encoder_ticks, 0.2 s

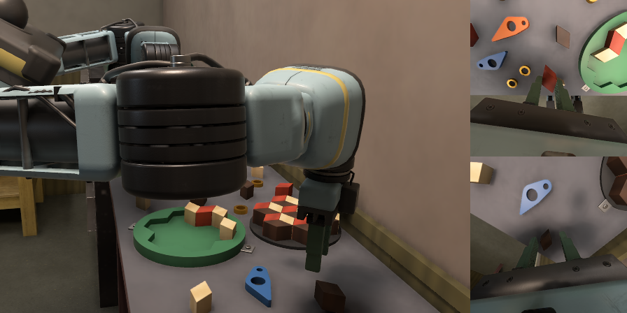R joints 134 47 -106 93 -82 83 -96, 555 -285 71, 0 0 -100, 64 77 0, 43. L joints 131 36 -94 125 98 -87 76, 391 117 93, 0 1 -100, -23 -97 -1, 26. Torso joints 354. Base. Camera 245 -817 401, 30 91 -30, 95 -30 5
3570,2586,841,3110,1120,2992,956,43,3542,2453,975,3474,3165,1056,2908,26,354,0,0,2048

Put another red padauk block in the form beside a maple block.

3558,2597,837,3078,1111,2986,886,43,3541,2354,974,3412,3165,1072,3002,22,354,0,0,2048
